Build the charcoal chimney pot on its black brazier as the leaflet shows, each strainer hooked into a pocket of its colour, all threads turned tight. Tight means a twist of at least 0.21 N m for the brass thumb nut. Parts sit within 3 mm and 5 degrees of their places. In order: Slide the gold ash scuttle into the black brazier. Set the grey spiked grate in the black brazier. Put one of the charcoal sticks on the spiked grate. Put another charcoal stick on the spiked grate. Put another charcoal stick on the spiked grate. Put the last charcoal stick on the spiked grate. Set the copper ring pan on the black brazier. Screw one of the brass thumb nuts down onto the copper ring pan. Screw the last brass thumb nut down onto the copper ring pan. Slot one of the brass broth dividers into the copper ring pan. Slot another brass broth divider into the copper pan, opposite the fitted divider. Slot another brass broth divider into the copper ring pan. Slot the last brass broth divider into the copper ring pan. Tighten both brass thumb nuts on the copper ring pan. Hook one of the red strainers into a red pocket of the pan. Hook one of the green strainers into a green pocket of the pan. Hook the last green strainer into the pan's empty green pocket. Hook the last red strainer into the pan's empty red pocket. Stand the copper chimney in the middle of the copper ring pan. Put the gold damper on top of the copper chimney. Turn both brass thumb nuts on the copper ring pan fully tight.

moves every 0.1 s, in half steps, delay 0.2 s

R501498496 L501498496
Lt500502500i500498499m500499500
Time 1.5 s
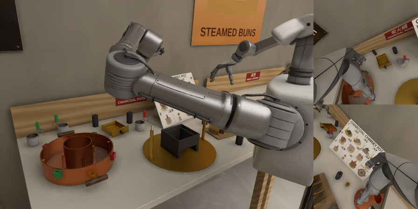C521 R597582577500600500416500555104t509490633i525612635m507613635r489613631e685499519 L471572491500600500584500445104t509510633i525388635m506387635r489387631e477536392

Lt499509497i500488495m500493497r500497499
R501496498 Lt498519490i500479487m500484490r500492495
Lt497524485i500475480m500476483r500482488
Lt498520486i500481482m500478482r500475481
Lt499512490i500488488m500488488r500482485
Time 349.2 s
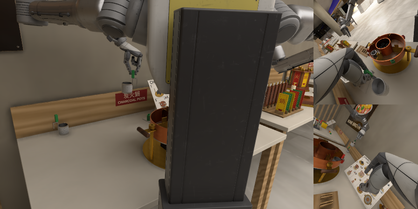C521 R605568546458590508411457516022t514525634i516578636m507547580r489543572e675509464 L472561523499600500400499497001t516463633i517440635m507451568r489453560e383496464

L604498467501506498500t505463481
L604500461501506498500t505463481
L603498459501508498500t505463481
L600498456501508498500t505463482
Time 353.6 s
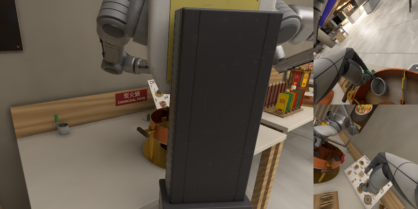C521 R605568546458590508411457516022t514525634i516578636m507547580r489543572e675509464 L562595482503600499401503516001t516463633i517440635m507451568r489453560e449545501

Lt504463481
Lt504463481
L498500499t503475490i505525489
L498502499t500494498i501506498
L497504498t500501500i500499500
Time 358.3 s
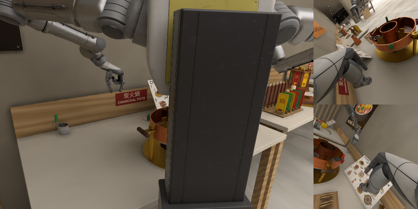C521 R605568546458590508411457516022t514525634i516578636m507547580r489543572e675509463 L444583520502600501408502461014t515471634i517428636m507453580r489456572e377494448

L390498501499486502500
L390500498499486502500
L390498495499486502500
L391500494500486500500
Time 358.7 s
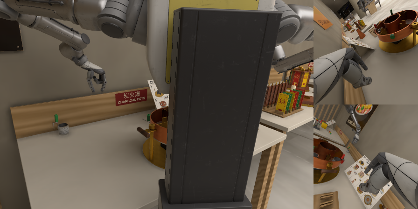C521 R605568546458590508411457516022t514525634i516578636m507547580r489543572e675509464 L424584520502600501412502453014t515471634i517428636m507453580r489456572e375489439

L391500494500486500500
L392504492499486502500
L392512492500486503500e499506502
L393524490500486503500
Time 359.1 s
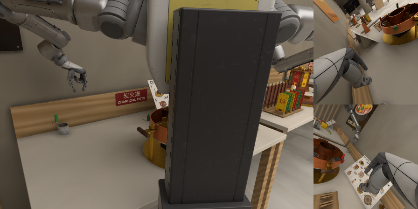C521 R605568546458590508411457516022t514525634i516578636m507547580r489543572e675509464 L397584519502600501418502443014t515471634i517428636m507453580r489456572e374488433

L401536491499486502500
L413556491499486502500
L429570490499488502500
L458570492500490503500
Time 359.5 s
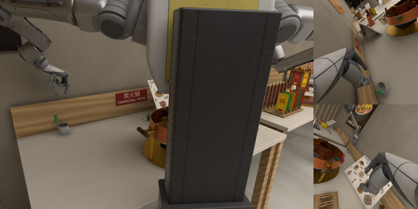C521 R605568546458590508411457516022t514525634i516578636m507547580r489543572e675509464 L376590518501600500424501435014t515471634i517428636m507453580r489456572e373491433

L482560496500494503500
L497540498
L501520498502498501500
L501508498
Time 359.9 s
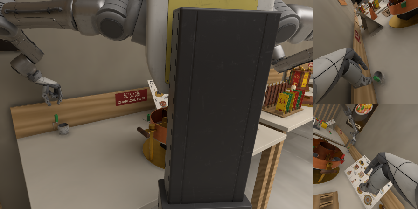C521 R605568546458590508411457516022t514525634i516578636m507547580r489543572e675509464 L367603517501600500428501431014t515471634i517428636m507453580r489456572e374502437

L501504498
Le503496510
hold
hold
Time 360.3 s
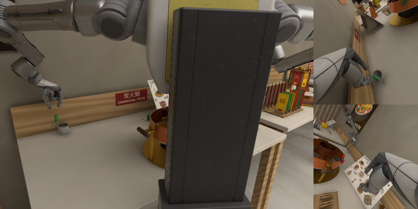C521 R605568546458590508411457516022t514525634i516578636m507547580r489543572e675509464 L367606517500600501428501430014t515471634i517428636m507453580r489456572e374504437

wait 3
L504496498
hold
hold
L501522498500502500500
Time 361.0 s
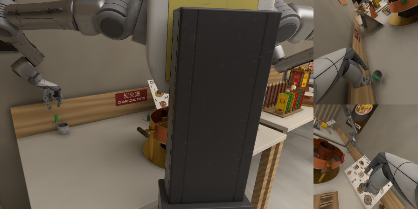C521 R605568546458590508411457516022t514525634i516578636m507547580r489543572e675508464 L367606517500600501428501430014t515471634i517428636m507453580r489456572e374503438

L501546498
L500556500500502500500
L500552500
L501544498
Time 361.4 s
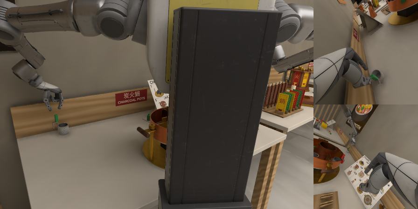C521 R605568546458590508411457516022t514525634i516578636m507547580r489543572e675508464 L368609517500600501428501431014t515471634i517428636m507453580r489456572e375507440

L501536498
L501520498
hold
hold
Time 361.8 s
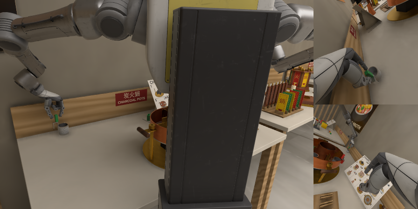C521 R605568546458590508411457516022t514525634i516578636m507547580r489543572e675508464 L368621517501600500427501431014t515471634i517428636m507453580r489456572e376515442

hold
Lt501496500i500504500
Lt501495500i500505500
Lt501495500i500506500
Lt501496500i501506500
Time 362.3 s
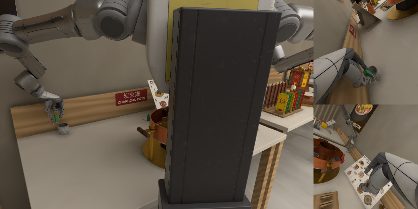C521 R605568546458590508411457516022t514525634i516578636m507547580r489543572e675508464 L368622517500600501428501431012t515469634i517430636m507453580r489456572e377516443

Lt501496500i501506500
Lt501496500i501506500
Lt500501500i500502500
Lt501486495i502515494m500500498r500500498
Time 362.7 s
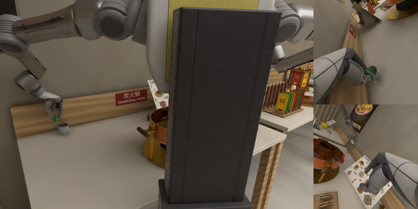C521 R605568546458590508411457516022t514525634i516578636m507547580r489543572e675508464 L368622517500600501428501431004t516465634i517436636m507453580r489456572e377516443

Lt503471488i505528486m500500496r500500497
Lt505460480i508536478r500500497
Lt505462481i508535479m500500497r500500497
Lt505462481i508535480m500500497r500500497
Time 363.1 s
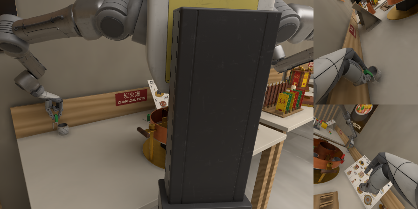C521 R605568546458590508411457516022t514525634i516578636m507547580r489543572e675508464 L368622517500600501428501431001t516463634i517440635m507453578r489456569e377516443

L501486498500502500500t505462481m500500497r500500497
L501468498500506500500t505462481i508536479m500500497r500499497
L500444497500514500500t505462481m500500497r500499497
L500422497500524500500t505462481m500500497r500499497
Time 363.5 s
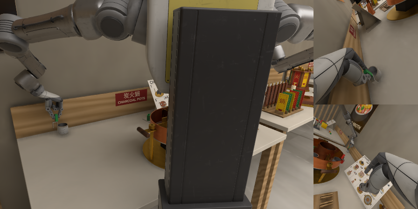C521 R605568546458590508411457516022t514525634i516578636m507547580r489543572e675508464 L368620517500600501427501432000t516463634i517439635m507453574r489456566e376516442

L502408497500532500500t505462481m500500497r500499497
L501402498500536500500t505462481m500500497r500499497
L501400498500536500500t505462481m500500497r500499498
L500400497498536499500t505462481m500499498r500499499e500460513
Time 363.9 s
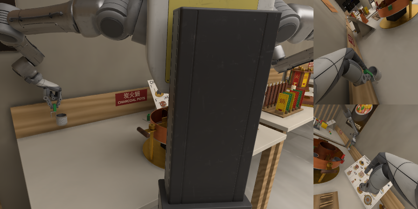C521 R605568546458590508411457516022t514525634i516578636m507547580r489543572e675508464 L368607517500600501417500444000t516463634i517439635m507452571r489455562e375508440

L500400497498536499500t505462481m500499498e502462517
L501398498498536499500t505462481
L497390508503536500500t505462481
L502510497498498499500t505462481
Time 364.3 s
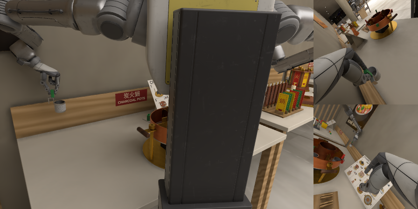C521 R604568546458590508411457516022t514525634i516578636m507547580r489543572e675509464 L368587515501600500405501469001t516463634i517439635m507451568r489454560e374499441

R499502504 Lt504462481
Lt504462481
Lt504462481
Lt504462481
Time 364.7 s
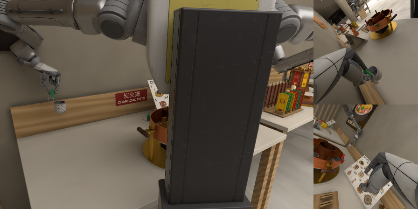C521 R605568546458590508411457516022t514525634i516578636m507547580r489543572e675509464 L368587516501600499405500468001t516463634i517439635m507451567r489454560e375499441

L509494492t504462481
L529488479t504462481
L547480466t504462481
L558474459t504462481
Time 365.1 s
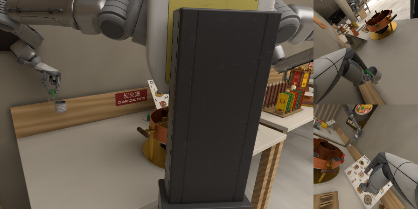C521 R605568546458590508411457516022t514525634i516578636m507547580r489543572e675509464 L370587515501600499405501468001t516463634i517439635m507451567r489454560e374498440

L564474456500506500500t504462481
L568476462500516500500t504462481
L573476465498526499500t504462481
L577476466498532499500t504462481
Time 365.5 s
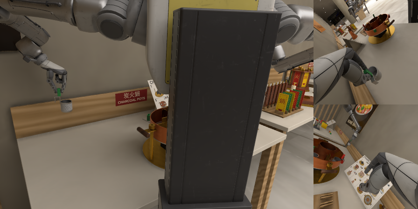C521 R605568546458590508411457516022t514525634i516578636m507547580r489543572e675509464 L380583508500600500405500469001t516463634i517439635m507451567r489454560e373490431

L578474465500536497500t504462481
L581472464500540497500t504462481
L581472464500540500500t504462481
L581474464500540500500t504462481
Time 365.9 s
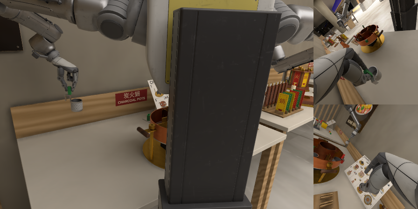C521 R605568546458590508411457516022t514525634i516578636m507547580r489543572e675509464 L398578500500600499400500494001t516463634i517439635m507451567r489454560e373485427

L580474466500538497500t504462481
L577476466500536497500t504462481
L565478472498532499500t504462481e502498517
L547484478498524499500t504462481
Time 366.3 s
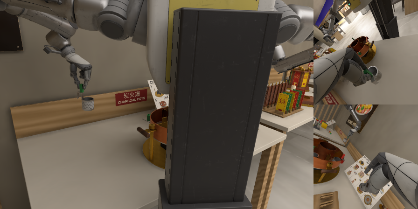C521 R605568546458590508411457516022t514525634i516578636m507547580r489543572e675509464 L415572493500600500403500523001t516463634i517439635m507451567r489454560e374483427

R500498497 L528490487498514499500t504462481
L512496491t504462481
Lt504462481
L498498499501500498500t504462481
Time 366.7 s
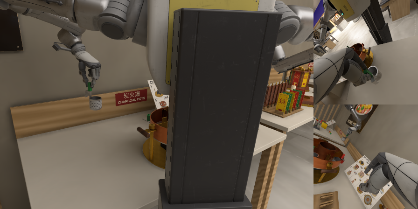C521 R605568546458590508411457516022t514525634i516578636m507547580r489543572e675509464 L424570489500600499407500537001t516463634i517439635m507451567r489454560e374483429

Lt504462481
Lt504462481
Lt504462481 B501498502
Lt504462481 B503492507
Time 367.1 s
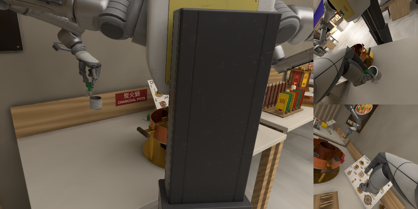C521 R605568546458590508411457516022t514525634i516578636m507547580r489543572e675509464 L424569489500600500407500537001t516463634i517439635m507451567r489454560e374483429

Lt504462481 B507482514
Lt504462481 B511473522
Lt504462481 B515464529
Lt504462481 B519457535
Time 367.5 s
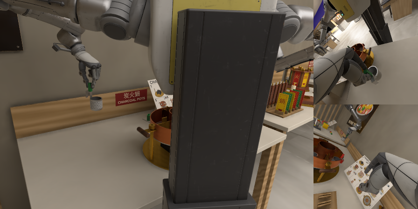C521 R604568550458590507411457513022t514525634i516578636m507547580r489543572e677509468 L425570488501600500406501534001t516463634i517439635m507451567r489454560e377483428

Lt504462481 B522450540
Lt504462481 B525445544
Lt504462481 B527441548
Lt504462481 B528438551
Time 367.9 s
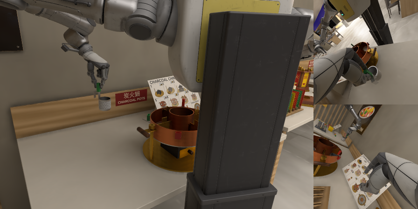C521 R607568568457590502410457504022t514525634i516578636m507547580r489543572e686509492 L436570487500600500403501524001t516463634i517439635m507451567r489454560e391483422

Lt504462481 B528437552
Lt504462481 B529436552
Lt503462481 B529437551
Lt503462481 B527440549
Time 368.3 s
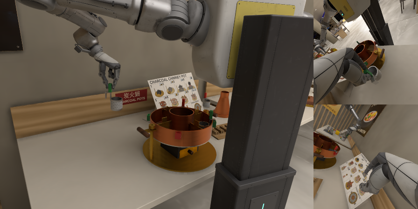C521 R606568590457590497410457492022t514525634i516578636m507547580r489543572e696509529 L447570487500600500401500511001t516463634i517439635m507451567r489454560e414483416

Lt503462481 B524445545
Lt503462481 B522450541
L498500493500500500500t503462481 B519456535
Lt503462481 B516463529
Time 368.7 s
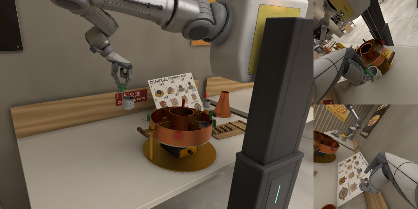C521 R603569614458590490412457479022t514525634i516578636m507547580r489543572e699509566 L460569489500600500400500497001t516463634i517439635m507451567r489454560e438483414

Lt503462481 B512471523
Lt503462481 B508481516
Lt503462481 B504490508
Lt503462481
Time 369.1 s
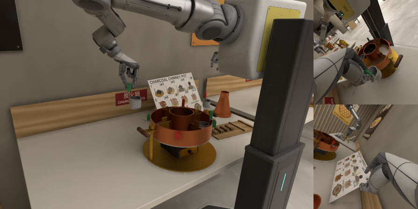C521 R598569629459590486415457471022t514525634i516578636m507547580r489543572e699509589 L468569492500600499401500487001t516463634i517439635m507451567r489454560e452483414

Lt503462481
Lt503462481
Lt503462481
Lt503462481
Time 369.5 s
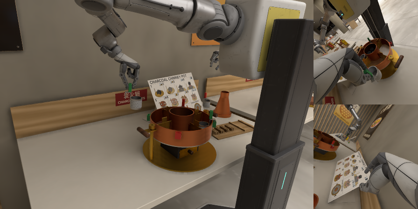C521 R598568630459590486415457470022t514525634i516578636m507547580r489543572e699509593 L468570491500600500401500486001t516463634i517439635m507451567r489454560e455483414

Lt503462481
Lt503462481
Lt503462481
Lt503462481
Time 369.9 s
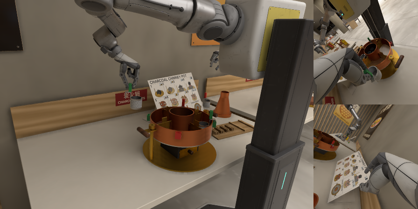C521 R598569630459590486415457470022t514525634i516578636m507547580r489543572e699509593 L469570492500600499401500487001t516463634i517439635m507451567r489454560e454483414

Lt503462481
L501498498t503462481
L507496501500502500500t503462481
L516492499500506500500t503462481
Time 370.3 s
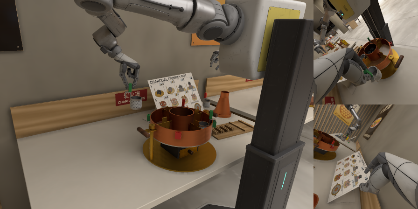C521 R598568630459590486415457470022t514525634i516578636m507547580r489543572e699509593 L469570491500600500401500486001t516463634i517439635m507451567r489454560e455483414

L528490499500510500500t503462481
L544488502500514500500t503462481
L563490504500520500500t503462481
L576496503501524498500t503462481
